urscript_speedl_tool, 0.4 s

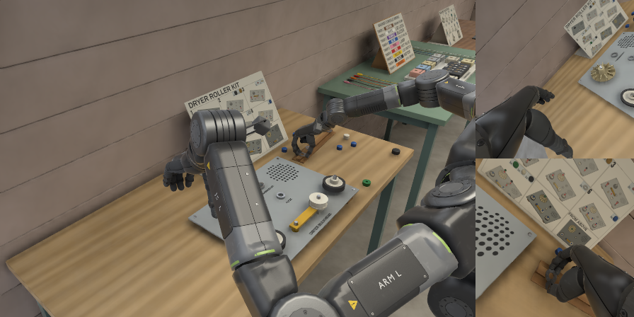R 243 754 1264, 0 100 1, -81 0 59, 20, tips 15 28 124, 23 64 125, 7 62 125, -10 40 59, -21 40 54. L -79 470 618, 0 100 0, 58 0 -82, 96, tips 15 12 123, 21 -106 124, 4 -106 125, -13 -107 122, -28 -104 102. Base. Camera 774, 0 52 85, 100 1 0

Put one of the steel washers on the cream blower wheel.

speedl(in_tool([0.001, 0.000, -0.020, 0.00, 0.00, 0.00]), a=5) # right
rq_move(240) # right
set_thumb([0.000, 0.000, 0.000]) # right
set_index([0.000, 0.000, 0.000]) # right
set_middle([0.000, 0.000, 0.000]) # right
set_ring([0.000, 0.003, -0.004]) # right
set_little([-0.001, 0.002, -0.004]) # right
speedl(in_tool([0.000, 0.000, 0.000, 0.00, 0.00, 0.00]), a=5) # left
rq_move(0) # left
set_thumb([0.000, 0.000, 0.000]) # left
set_index([0.000, 0.000, 0.000]) # left
set_middle([0.000, 0.000, 0.000]) # left
set_ring([0.000, 0.000, 0.000]) # left
set_little([0.000, 0.000, 0.000]) # left
set_base([0.000, 0.000, 0.000])
